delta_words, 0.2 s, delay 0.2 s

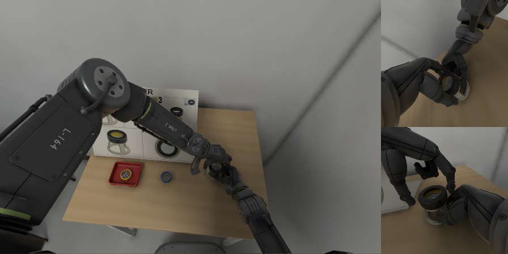R 108 697 283, -66 64 39, 51 0 86, 10, tips 13 23 104, 13 55 105, 5 36 63, -8 34 55, -18 33 50. L 95 648 291, 1 100 0, -99 1 -14, 66, tips 12 0 105, 20 -79 105, 5 -79 105, -8 -34 56, -18 -33 49. Base. Head 0 54. Camera 709, 0 81 59, 100 0 0

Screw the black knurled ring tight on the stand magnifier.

R right 0 tipaway 0 open 1t500500500i500500500m500500500r500500500l500500500 L left 2 down 1 away 2 ccw 39 open 1t500500500i500500500m500500500r500500499l500500500 B500500500
